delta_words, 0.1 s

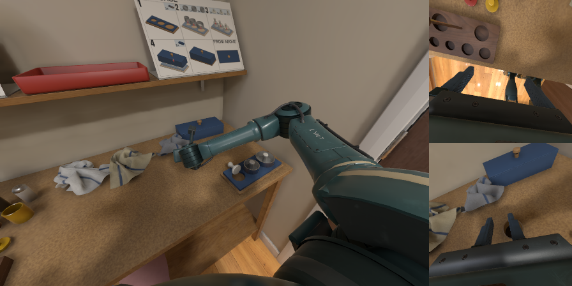R -114 393 482, -22 58 79, 96 1 26, 32. L -460 262 51, 0 100 0, 85 0 52, 110. Base. Head -32 36. Camera 520, 0 58 81, 100 0 0

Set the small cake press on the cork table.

R right 10 up 8 away 2 tipnear 6 ccw 2 tipright 2 open 5 L right 0 B500500500 E501500
